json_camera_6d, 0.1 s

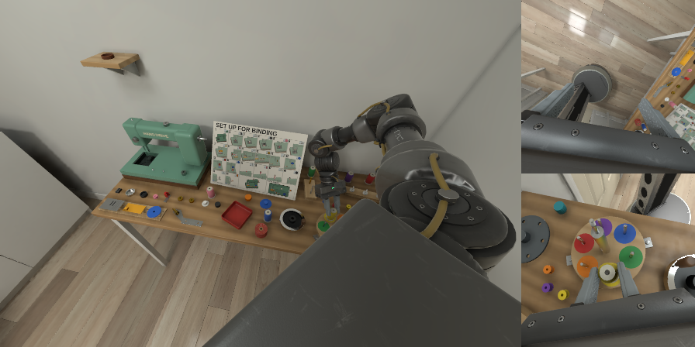R 291 152 781, 19 95 23, -94 24 -22, 31. L -425 176 190, 0 68 73, -1 -73 68, 110. Base. Camera 741, 0 -68 -73
{"right": {"position": [0.291, 0.152, 0.781], "rotation": [0.266, 0.173, -0.948, -0.945, 0.242, -0.221], "gripper": 0.031}, "left": {"position": [-0.425, 0.176, 0.190], "rotation": [-1.000, 0.008, -0.008, -0.011, -0.733, 0.681], "gripper": 0.110}, "base": [0.000, 0.000, 0.000]}

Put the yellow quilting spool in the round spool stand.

{"right": {"position": [0.291, 0.152, 0.781], "rotation": [0.266, 0.173, -0.948, -0.945, 0.242, -0.221], "gripper": 0.046}, "left": {"position": [-0.425, 0.176, 0.190], "rotation": [-1.000, 0.008, -0.008, -0.011, -0.732, 0.681], "gripper": 0.110}, "base": [0.000, 0.000, 0.000]}
